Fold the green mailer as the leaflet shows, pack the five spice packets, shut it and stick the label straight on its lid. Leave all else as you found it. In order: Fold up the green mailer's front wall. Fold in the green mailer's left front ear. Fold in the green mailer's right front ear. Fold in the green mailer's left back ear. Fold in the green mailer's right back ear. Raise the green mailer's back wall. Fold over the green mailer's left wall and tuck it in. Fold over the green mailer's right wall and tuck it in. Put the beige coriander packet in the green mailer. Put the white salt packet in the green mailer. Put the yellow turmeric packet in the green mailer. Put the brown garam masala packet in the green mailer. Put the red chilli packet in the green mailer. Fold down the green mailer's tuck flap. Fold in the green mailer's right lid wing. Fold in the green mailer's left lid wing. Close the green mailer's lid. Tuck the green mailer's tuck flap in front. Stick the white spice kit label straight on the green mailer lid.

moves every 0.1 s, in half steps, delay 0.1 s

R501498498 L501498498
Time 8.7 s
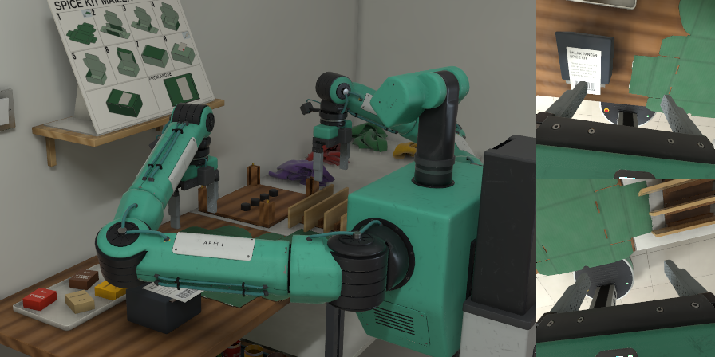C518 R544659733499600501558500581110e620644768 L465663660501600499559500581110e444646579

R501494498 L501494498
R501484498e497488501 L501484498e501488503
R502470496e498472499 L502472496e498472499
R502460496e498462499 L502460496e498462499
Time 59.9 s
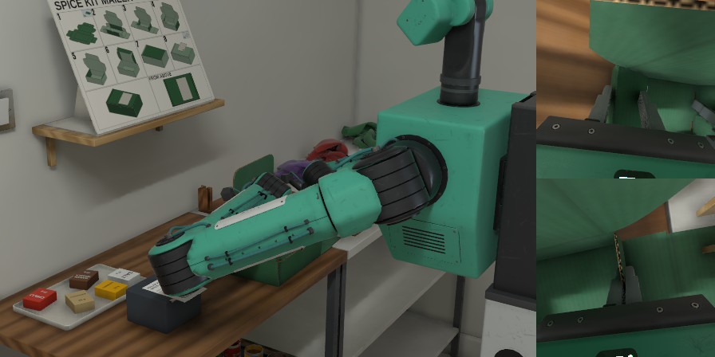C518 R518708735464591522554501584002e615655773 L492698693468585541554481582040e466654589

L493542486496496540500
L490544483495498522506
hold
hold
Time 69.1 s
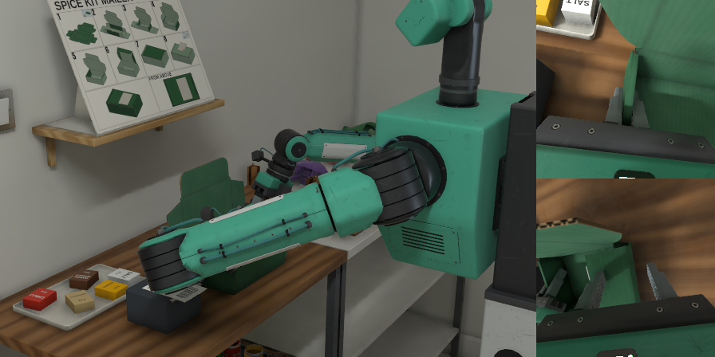C518 R496691727457589482550540577062e605654772 L466707680445576536554500584009e463649576

R495522491482500512500e523516497
R501510498
hold
R500502500500500500500
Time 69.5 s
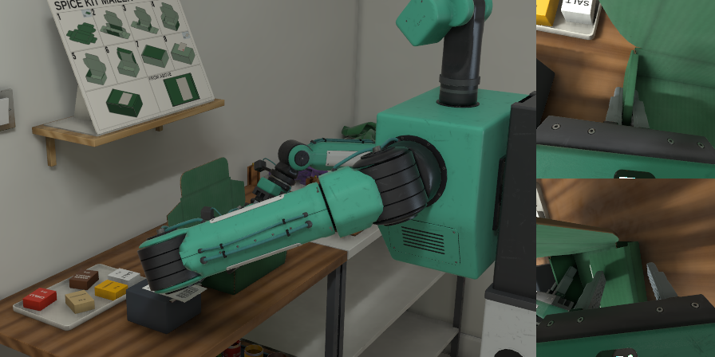C518 R495694726451583473547551572062e610658771 L466707681445575536555500584009e463649576

hold
hold
R494498489491500505475
R489496480485500511500
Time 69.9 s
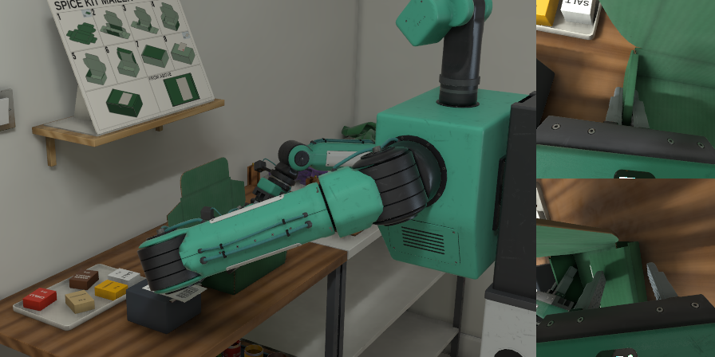C518 R494694725450581470545554570057e610659771 L466707681445576536555500584009e463649576

R491498485
R497500492503500499500
R498506495521502492500
R500512496537506490500
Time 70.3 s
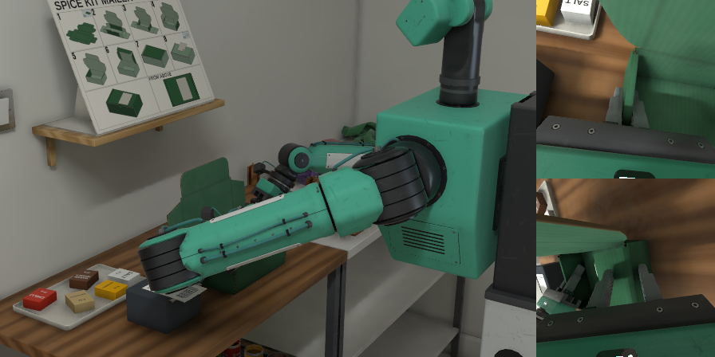C518 R493694723449580469545555570038e610660770 L466707681445575536555500584009e463649576

R501514498551510492500
R504514502563510494500
R501516503565508500500
R501520503560508506500
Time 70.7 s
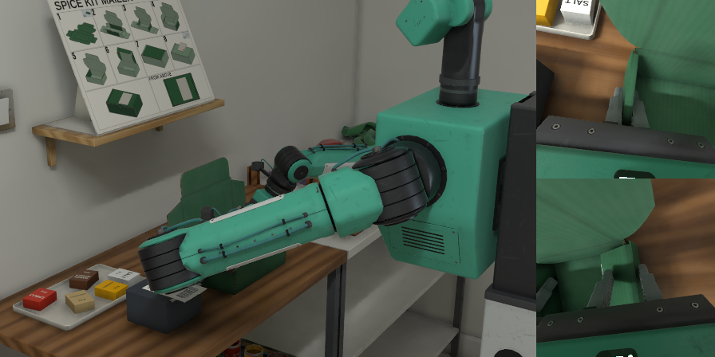C518 R493697722452587508552521583038e600658768 L466707681445575536555500584009e463649576

R505522504548504514500
R507520505535502519500
R507514505520500513500
hold
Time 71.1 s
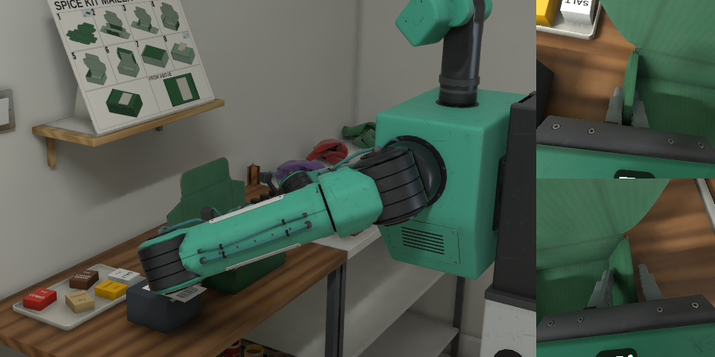C518 R494701723443573537554500584038e595663765 L466707681445575536555500584009e463649576

Re497494503
hold
hold
R502500505500500500470
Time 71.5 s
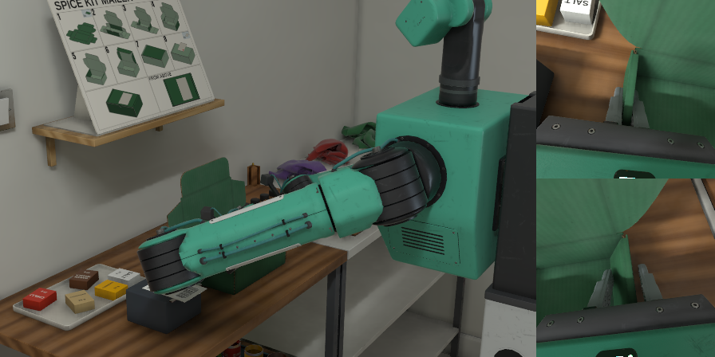C518 R494701723443573537554500584038e595662765 L466707681445575536555500584009e463649576

R501502509
R501504507
R503510508
R501518498
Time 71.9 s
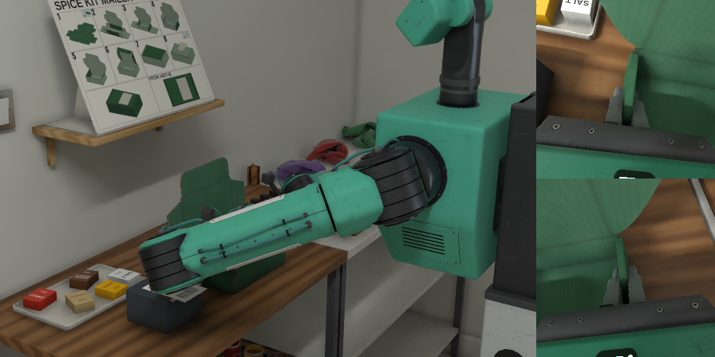C518 R494701725442573537554500584009e596662765 L466707681445575536554500584009e463649576

R501524498
R501530498
R501532498
R500532500
